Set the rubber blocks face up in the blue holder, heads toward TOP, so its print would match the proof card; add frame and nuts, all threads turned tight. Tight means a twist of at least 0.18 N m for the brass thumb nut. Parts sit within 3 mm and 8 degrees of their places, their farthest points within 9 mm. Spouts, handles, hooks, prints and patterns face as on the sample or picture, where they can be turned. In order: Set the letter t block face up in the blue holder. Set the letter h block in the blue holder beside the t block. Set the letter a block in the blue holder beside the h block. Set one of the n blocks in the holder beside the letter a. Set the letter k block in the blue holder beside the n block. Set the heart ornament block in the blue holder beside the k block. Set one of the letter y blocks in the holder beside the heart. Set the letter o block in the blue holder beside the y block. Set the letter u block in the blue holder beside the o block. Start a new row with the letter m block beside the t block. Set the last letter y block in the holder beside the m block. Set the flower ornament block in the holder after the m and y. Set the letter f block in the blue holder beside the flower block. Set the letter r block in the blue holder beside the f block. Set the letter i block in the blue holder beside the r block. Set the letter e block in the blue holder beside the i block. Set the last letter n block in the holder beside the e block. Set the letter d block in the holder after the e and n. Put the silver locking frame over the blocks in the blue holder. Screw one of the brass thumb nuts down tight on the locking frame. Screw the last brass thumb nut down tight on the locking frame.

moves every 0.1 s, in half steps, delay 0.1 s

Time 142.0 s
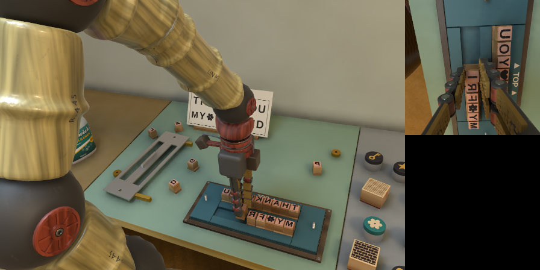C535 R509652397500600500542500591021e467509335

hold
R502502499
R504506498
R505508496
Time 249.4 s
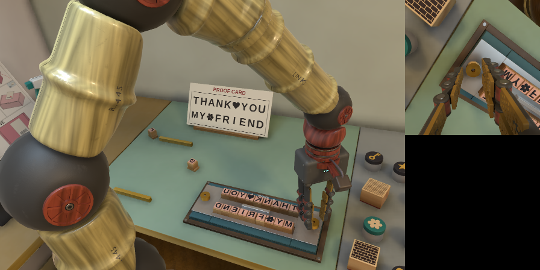C535 R549651385500600500405500468030e484512341

R497496499500370500500
R497498499500370500500
R497498499500370500500
R497498499500372500500
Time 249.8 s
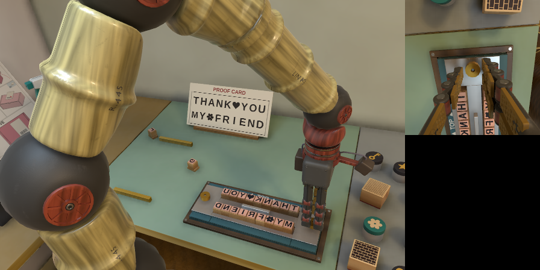C535 R549651385500600500466500406030e484512342

R497504499502398499500
R497520497502444499500
R497526497
hold
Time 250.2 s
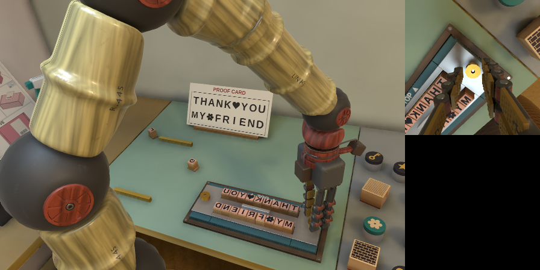C535 R549653385500600500533500405030e485513342

R497500499500502500500
hold
hold
R499498498500500500485
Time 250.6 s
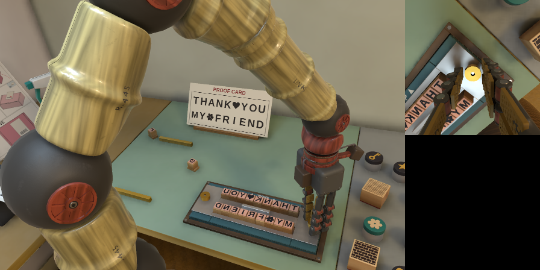C535 R549655385500600500533500406030e486513343

R502498499
R500498500500502500500
R499496498500504500500
R497496497500510500500
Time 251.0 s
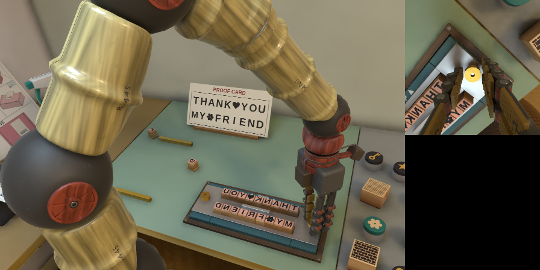C535 R549655385500600500533500405029e487513343

R499496498500522500500
R499496498500560500500
R499496498499598498500
R499496498499622498500
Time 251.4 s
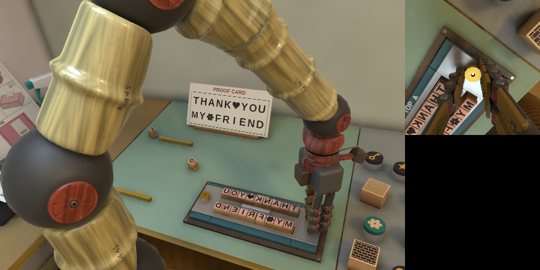C535 R549655385500600500514500401023e487513343

R499496498499626498500
R499496498500628500500
R499496498500628500500
R499496498500628500500
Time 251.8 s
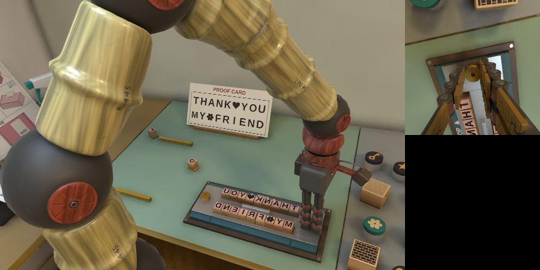C535 R549655385500600500435500424023e487513343

R499496498500626500500
R498496496500626500500
R498496496499628498500
R498496496499628498500
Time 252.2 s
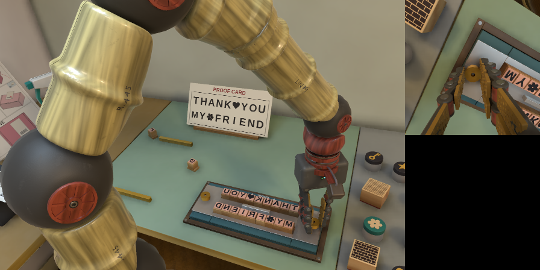C535 R549655385500600500400500501023e487513343

R497496497500628500500
R497496497500628500500
R497496497500628500500
R497496499499626498500
